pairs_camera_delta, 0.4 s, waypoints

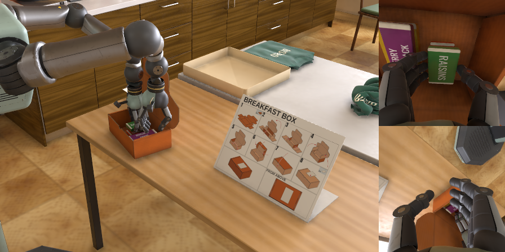R -127 0 1617, -8 86 51, -99 -10 2, 29, tips 0 -24 145, 23 23 147, 0 23 147, -23 23 147. L -223 -12 1911, -1 86 51, -52 -44 73, 54, tips 0 38 144, 23 -34 146, 0 -34 147, -23 -34 147. Base. Camera 1011, 0 -86 -51

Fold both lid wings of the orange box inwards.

R: position x=+0 y=+0 z=-1 grip=+1 thumb thumb_x=+0 thumb_y=+0 thumb_z=+0 index index_x=+0 index_y=+0 index_z=+0 middle middle_x=+0 middle_y=+0 middle_z=+0 ring ring_x=+0 ring_y=+0 ring_z=+1 | L: position x=-13 y=-73 z=-31 rotation rx=-1.0 ry=+4.2 rz=+2.1 grip=+9 thumb thumb_x=+0 thumb_y=+4 thumb_z=+0 index index_x=+0 index_y=-5 index_z=+0 middle middle_x=+0 middle_y=-5 middle_z=+0 ring ring_x=+0 ring_y=-5 ring_z=+0 | base forward=+0 left=+0 turn_left=+0.0
